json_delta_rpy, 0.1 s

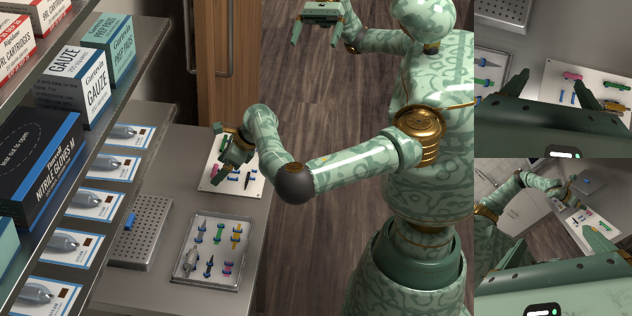R 407 -93 324, 4 88 -48, 96 -16 -21, 110. L 576 226 67, 52 8 -85, 15 -99 0, 89. Camera 116 1461 1189, 24 -73 -63, -95 -32 0

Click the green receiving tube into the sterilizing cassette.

{"left": {"position": {"x": 3.0, "y": -23.4, "z": 0.1}}}
